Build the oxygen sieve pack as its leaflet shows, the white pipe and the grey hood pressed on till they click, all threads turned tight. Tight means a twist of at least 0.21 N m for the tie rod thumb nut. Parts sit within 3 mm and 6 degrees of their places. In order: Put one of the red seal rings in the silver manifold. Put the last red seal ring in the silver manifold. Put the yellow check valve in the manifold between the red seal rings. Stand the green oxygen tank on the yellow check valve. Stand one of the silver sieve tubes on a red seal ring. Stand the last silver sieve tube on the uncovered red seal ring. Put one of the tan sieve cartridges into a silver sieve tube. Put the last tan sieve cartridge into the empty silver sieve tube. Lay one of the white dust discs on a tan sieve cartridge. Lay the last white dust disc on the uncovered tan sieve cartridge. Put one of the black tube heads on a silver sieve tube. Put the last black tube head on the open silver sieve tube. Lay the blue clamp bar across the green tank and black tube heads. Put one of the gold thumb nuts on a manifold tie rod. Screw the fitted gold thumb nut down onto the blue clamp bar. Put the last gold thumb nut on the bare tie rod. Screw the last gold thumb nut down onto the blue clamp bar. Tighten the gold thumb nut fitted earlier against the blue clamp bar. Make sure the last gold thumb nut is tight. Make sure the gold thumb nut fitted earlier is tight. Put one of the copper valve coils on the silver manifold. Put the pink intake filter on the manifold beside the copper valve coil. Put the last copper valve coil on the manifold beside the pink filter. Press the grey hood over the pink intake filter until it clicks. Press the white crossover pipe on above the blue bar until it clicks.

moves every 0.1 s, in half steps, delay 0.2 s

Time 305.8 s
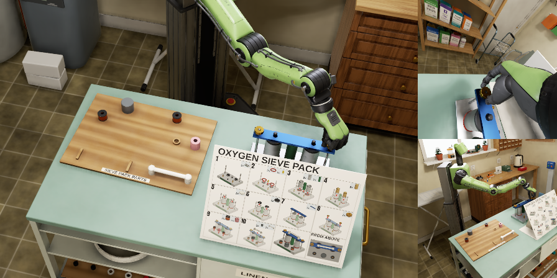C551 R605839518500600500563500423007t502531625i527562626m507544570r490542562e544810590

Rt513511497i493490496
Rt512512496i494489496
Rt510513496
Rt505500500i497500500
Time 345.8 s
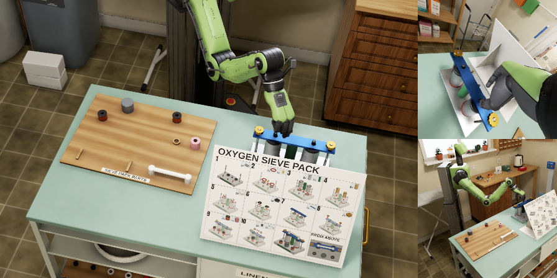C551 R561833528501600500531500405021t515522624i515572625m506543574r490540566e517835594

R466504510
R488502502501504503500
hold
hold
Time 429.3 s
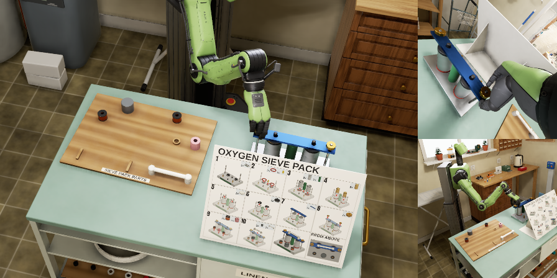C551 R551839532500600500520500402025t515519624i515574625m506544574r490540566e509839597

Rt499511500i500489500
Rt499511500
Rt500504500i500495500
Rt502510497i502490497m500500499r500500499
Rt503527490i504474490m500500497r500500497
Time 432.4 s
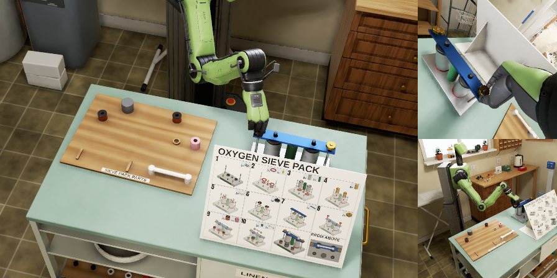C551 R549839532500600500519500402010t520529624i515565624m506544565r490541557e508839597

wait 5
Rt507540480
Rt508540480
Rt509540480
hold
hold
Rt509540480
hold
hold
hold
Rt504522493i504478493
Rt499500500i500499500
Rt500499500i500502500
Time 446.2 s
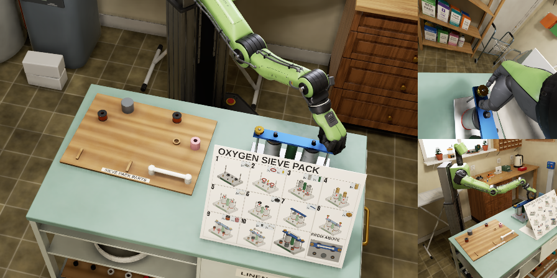C551 R603839517500600500562500422024t515519624i515573625m507543574r490540565e543811590

R507502503500498500500
R512502507
R510500506500498500500
hold
R500500500
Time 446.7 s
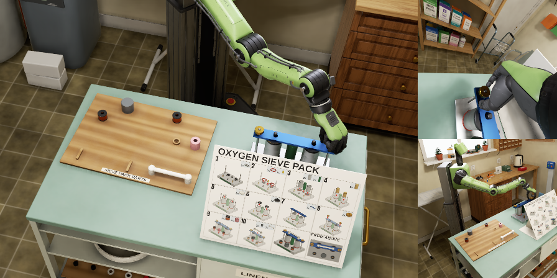C551 R605839518500600500563500423024t515519624i515573625m507543574r490540565e544811590

hold
Rt500504500i500497500
Rt500512500i500490500
Ri500490500
Rt500503500i500498500
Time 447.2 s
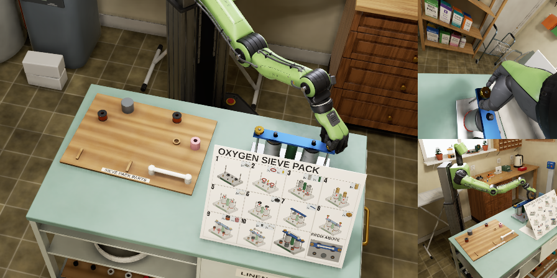C551 R605839518500600500563500423021t515521624i515571625m507543574r490540565e544811590

Rt502518494i503482494m500500498r500500499
Rt504534485i506467485m500500497r500500497
Rt505541479i507460479m500500497
Rt505540480m500500497r500500497
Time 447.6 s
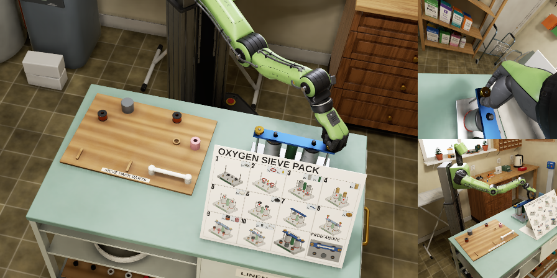C551 R605839518500600500563500423012t515528624i515566625m507543572r490540564e544811590

Rt505537483i507463482m500500497r500500497
Rt505540480i507459478m500500497
Ri508459478m500500497r500500497
Rt508538482i507462481
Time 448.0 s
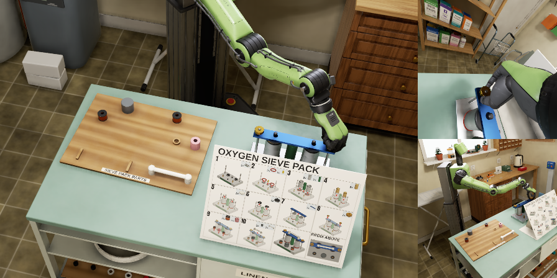C551 R605840518500600500563500423011t515529624i515566625m507543568r490540560e544811590

Rt509537482
Rt509537482
hold
hold
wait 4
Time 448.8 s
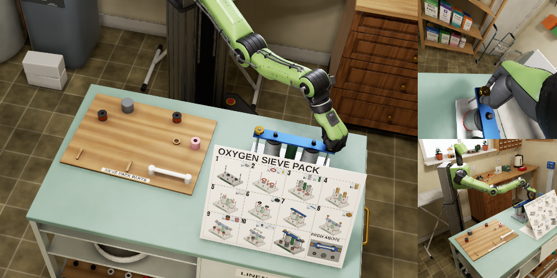C551 R605839518500600500564500423011t517529624i516566625m507543566r490540558e544811590

hold
R501500498500502500500
R497500497
R497500497500502500500
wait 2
Rt507537482
Rt508537482
Rt508537482
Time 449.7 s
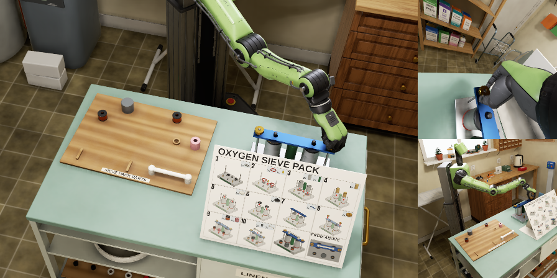C551 R604839517500600500563500422011t520529624i516565625m507543566r490540558e544811590

Rt508537482
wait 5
Rt503520493i503480493
Rt499500500i500499500
Rt500499500i500501500
Rt501498500i500502500
Rt501498500i500503500
Rt500493500i500507500m500500502r500500502
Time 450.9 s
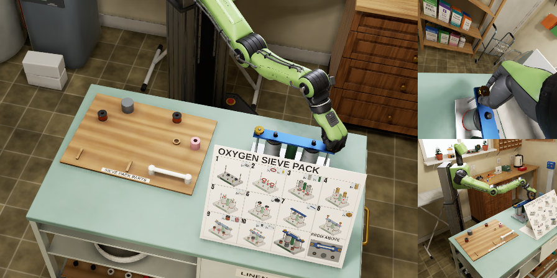C551 R604839517500600500563500422015t520526624i515567625m507543566r490540558e544811590

Rt497493500i500508500m500500505r500500505
Rt495493500i500504500m499500506r500500505
Rt494496500i499500500r500500505
Rt495498500i500499500m500500503
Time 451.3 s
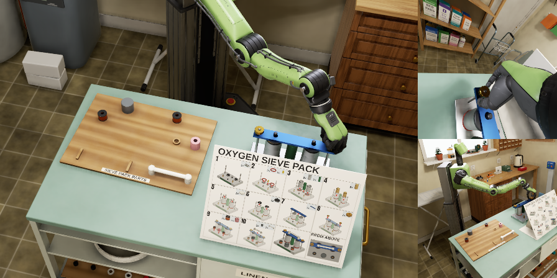C551 R604839517500600500563500422025t519519624i515575625m507543570r490540562e544811590

Rt496500500
hold
Rt499502500
hold
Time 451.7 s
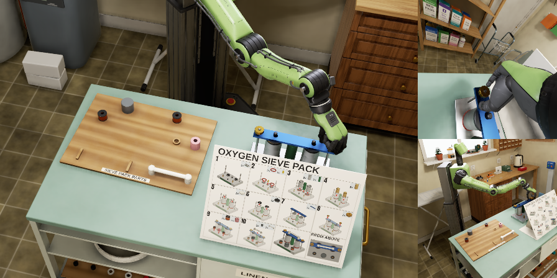C551 R604839517500600500563500422026t513518624i515574625m507543574r490540566e544811590

hold
R503500503t501502500
R507500505500498500500
R507500505t502501500
Rt502501500
hold
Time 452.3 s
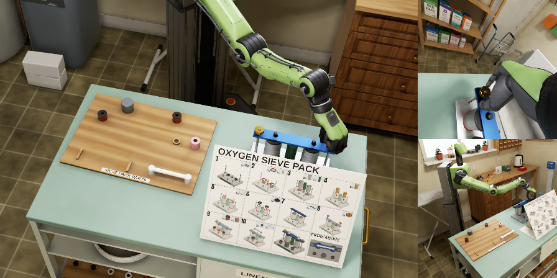C551 R605839518500600500563500423024t514519624i515574625m507543574r490540566e544811590

hold
Rt500508500i499493500
Rt500512500i500489500
Rt500511500i500489500
Rt501504499i501496499
Rt502520493i503481493m500500498r500500498
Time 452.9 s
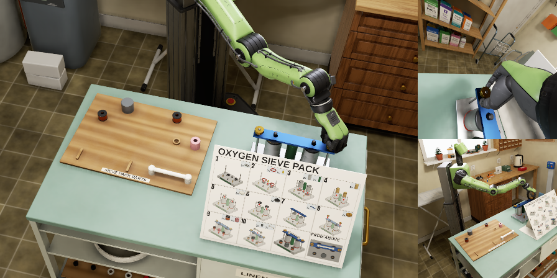C551 R605839518500600500563500423014t515527625i515568626m507543574r490540566e544811590

Rt504535484i506466484m500500497r500500497
Rt505541479i507461479m500500497r500500497
Rm500500497r500500497
Rt505541479i507459478m500500497r500500497
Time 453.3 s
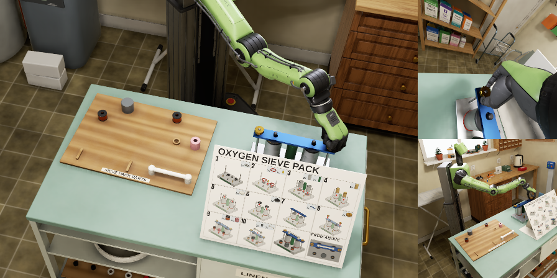C551 R605840518500600500563500423011t515529624i516566625m507543571r490540563e544811590

R504498501m500500497r500500497
Rm500500497r500501497
hold
Rt506541479m500500497r500501498
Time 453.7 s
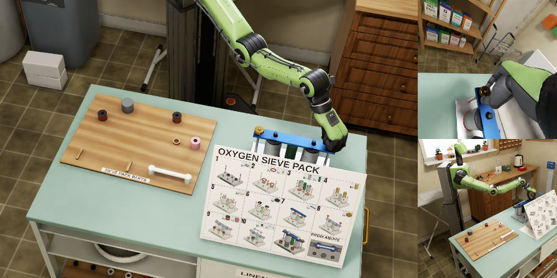C551 R605840518500600500563500423010t515530624i516566625m507543567r490541559e544811590

Rt509540480
Rt510540480
hold
hold
hold
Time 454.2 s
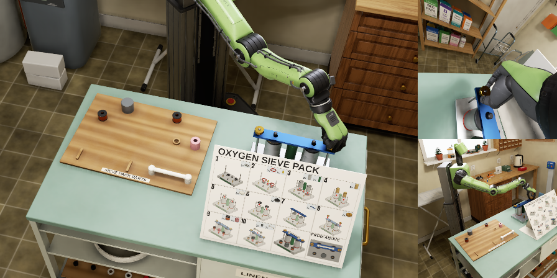C551 R604839518500600500563500423011t517529624i516566625m507543565r490541557e544811590

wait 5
R501498498500502500500
R497498497
R497498497
hold
hold
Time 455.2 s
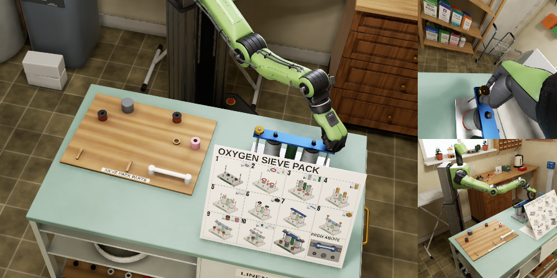C551 R604839517500600500563500422010t519530624i516566625m507543565r490541557e544811590

Rt508540480
hold
Rt509540480
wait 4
R503498499501502498500
hold
hold
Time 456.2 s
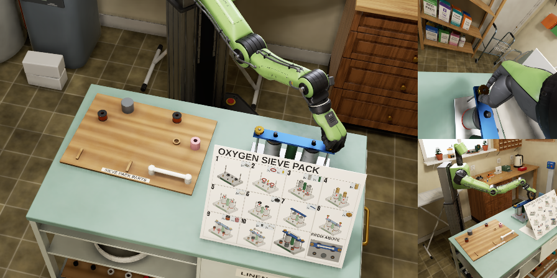C551 R604839517500600500563500422010t521530624i516566624m507543565r490541557e544811590

hold
Rt508540480
hold
Rt509540480
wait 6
Rt509540480
Rt510540480
hold
Rt511540479
hold
hold
hold
hold
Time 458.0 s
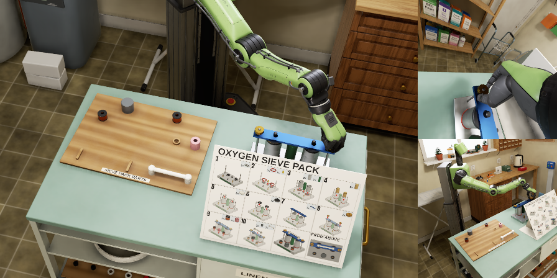C551 R603839517500600500563500422010t524530624i516565624m507543565r490541557e544811590

Rt501521493i503482493
R518498509t494499500i500506501
Rt495497500i500507501
Rt498497500i501506501
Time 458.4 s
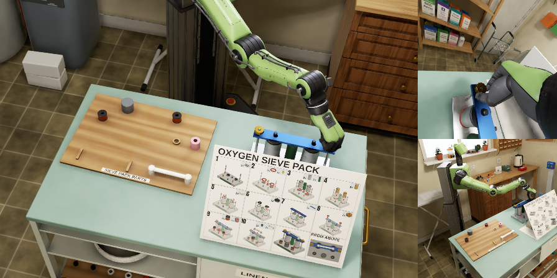C551 R602839516500600500562500422009t527529624i515562624m507543564r490541557e543811590

Rt501498500i501503500
R496500499t498492500i500507500m500500503r500499502
Rt494492500i499508500m500500506r500499505
R496500499t493495500i499504500m500500506r500499506
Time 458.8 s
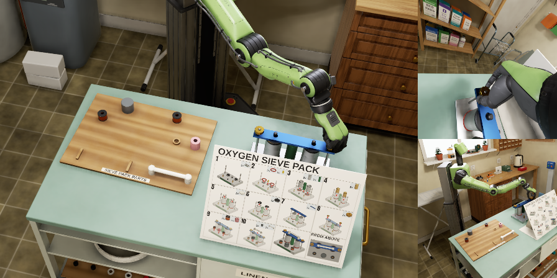C551 R605839517500600500563500422018t524524624i516571625m507543565r490541557e544811590

R500498500500500500500t494499500i499500500m499500506r500500506
hold
Rt498501500
R502500501m500501501r500500501
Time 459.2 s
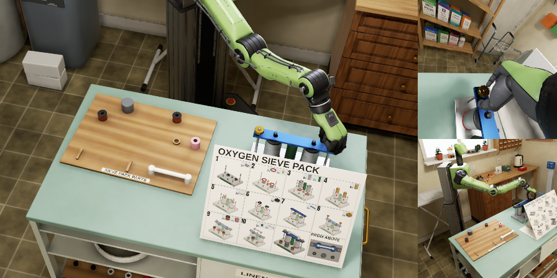C551 R604839517500600500562500422025t516519624i515574625m506543573r490540565e544811590

hold
R499488502
R495466502m500500501
R481454505500502500500
R456462513500508500500
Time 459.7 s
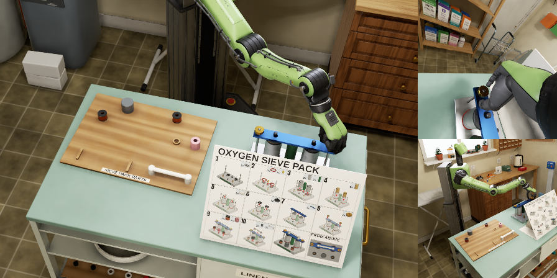C551 R603836517500600500562500422024t515520624i515574625m506544574r490540566e544810590

R434476519500512500500
R422490523500514500500
R413498523502518501500
R406506525502522501500
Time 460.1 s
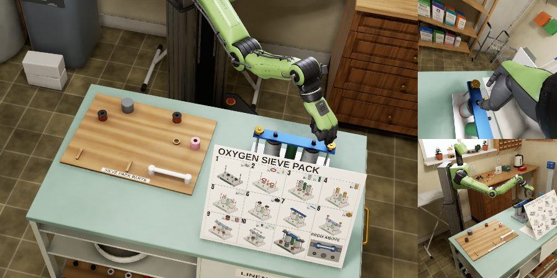C551 R591830521501600499556499417024t515520624i515574625m506543574r490540566e538818591

R402508525502524501500
R399512526502526501500
R401512527502528501500
R401514527502530501500
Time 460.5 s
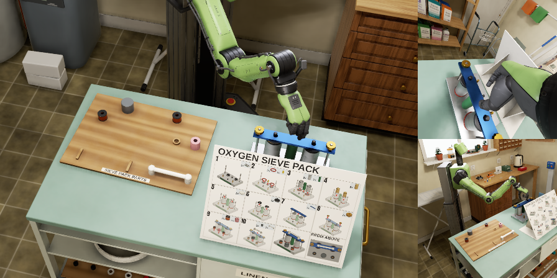C551 R572832526501600499541499409024t515520624i515574625m506543574r490540566e526829593

R410510524501528503500
R426508518501524503500
R452504511502518501500
R479502504
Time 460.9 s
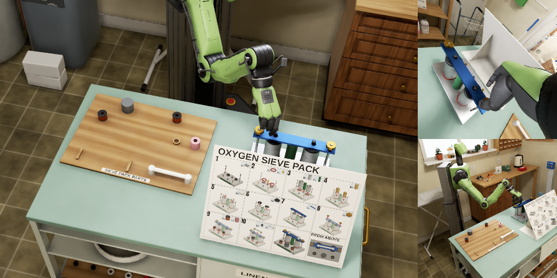C551 R553834531500600499523499403024t515520624i515574625m506543574r490540566e513836595

hold
hold
R498510499
R497520501
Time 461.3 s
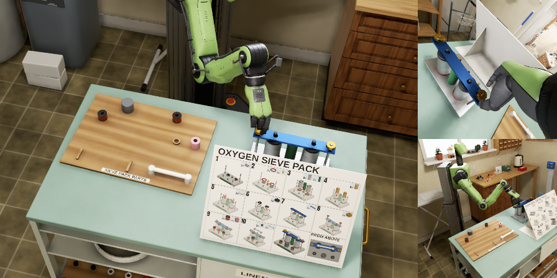C551 R551834532500600500519500402024t515520624i515574625m506543574r490540566e511837595

R497526501
R500522500
R500514500
hold
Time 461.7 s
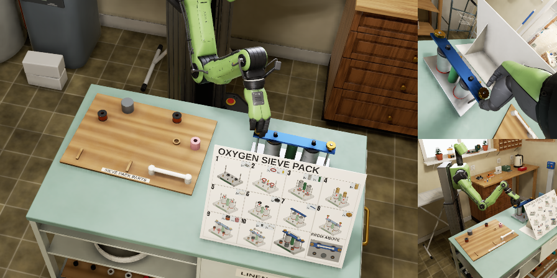C551 R550839532500600500519500402024t515520624i515574625m506543574r490540566e509839597

hold
R500500500
hold
R502502501
R503502499500498500500
R503500499
hold
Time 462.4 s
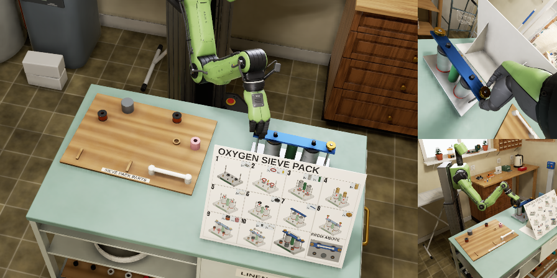C551 R551839532500600500519500402024t515520624i515574625m506543574r490540566e509839597

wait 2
Rt499508500i500493500
Rt499511500i500490500
Rt500511500i501489500
Rt501502499i501498500
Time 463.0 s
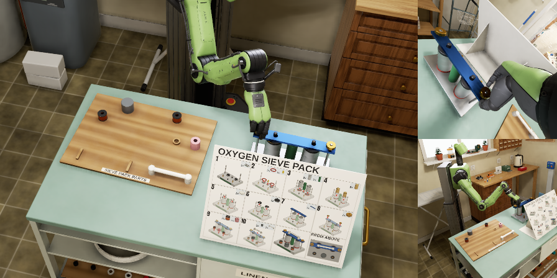C551 R551839531500600500520500402018t515524624i515571625m506543574r490540566e509839597

Rt502518494i503483495m500500498r500500498
Rt504534485i505468485m500500497r500500497
Rt505541480i506462480m500500497r500500497
Ri506463480m500500497r500500497
Rt506542479i506461479m500500497r500500497
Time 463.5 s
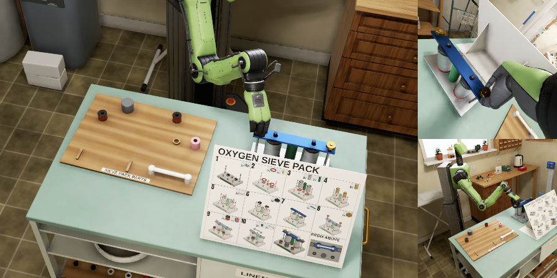C551 R550839531500600500520500402012t515528624i517566625m506543572r490540563e509839597

Rm500500497r500500497
Rm500500497r500500497
hold
Rm500500497r500501498
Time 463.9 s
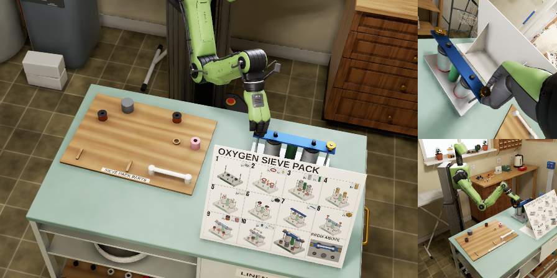C551 R550839532500600500520500402011t514529624i515566624m506543568r490540560e509839597

Rt510541479
Rt511541479
Rt511541479
hold
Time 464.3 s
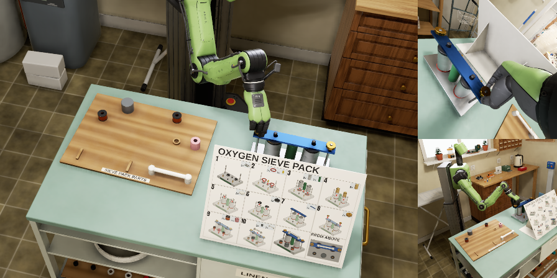C551 R550839532500600500520500402011t516529624i515566624m506543565r490541557e509839597

Rt510541479
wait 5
R498500499498504499500
R492498499498506499500
hold
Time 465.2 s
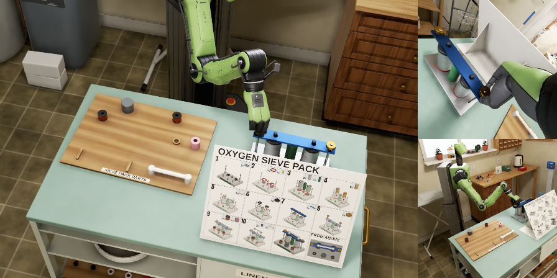C551 R550839532500600500520500402011t517529624i515565624m506543565r490541557e509839597

R497500497
R499500497500502500500
hold
hold
Rt507540479
hold
Rt508540479
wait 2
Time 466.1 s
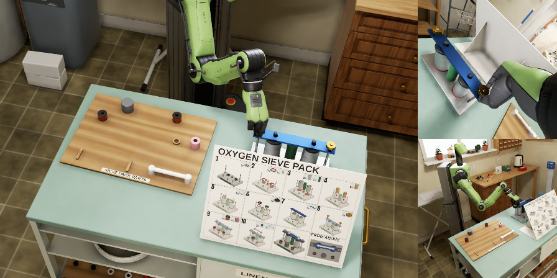C551 R549839531500600500518500402010t521529624i515565624m506543565r490541557e508839597

hold
hold
hold
hold
hold
Rt508540479
hold
hold
Rt508540479
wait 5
Rt509540479
Rt510540479
hold
Rt511540479
hold
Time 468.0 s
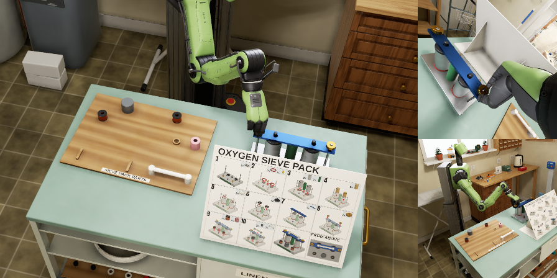C551 R549839531500600500518500402010t523529624i515564624m506543565r490541557e508839597

hold
hold
R514498497
hold
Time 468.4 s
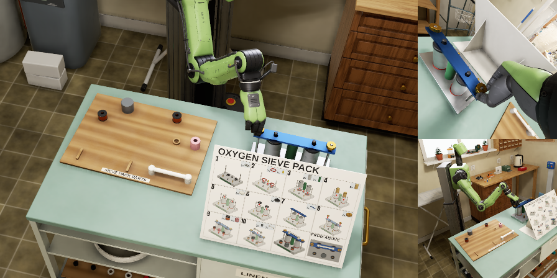C551 R547840532499600500518500402006t530530623i516559623m506543565r490541557e507839597

hold
hold
Rt500535484i505473485
Rt500516495i502488495
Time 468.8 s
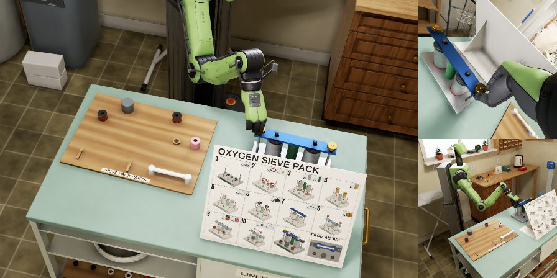C551 R548840532499600500518500402006t530529623i516558623m506543565r490541557e508839597

Rt501500500i500501500
R506498496t501499500i500501500
Rt502499499i500502500
Rt502499499i500502500
Rt496493500i500510501m500500502r500499503
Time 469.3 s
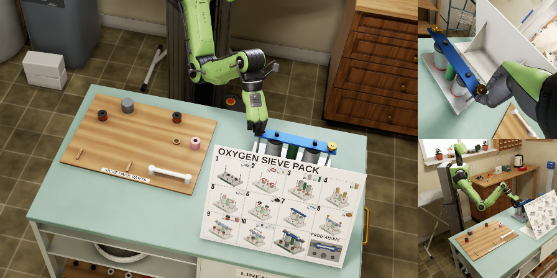C551 R549839531500600500518500402013t528525624i516561623m506543565r490541557e508839597

Rt491493500i500513501m500500504r500499506
Rt487495500i499510501m500500506
R498500499t491500500i499503501m500500506r500500505
Rm500500505
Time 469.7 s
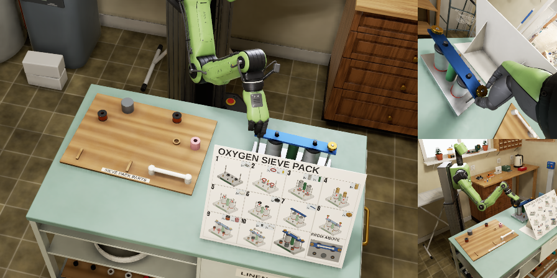C551 R549839531500600500518500402025t523518624i516573624m506543568r490540562e508839597

Rr500500502
R502500501t499501500r500500501
hold
hold
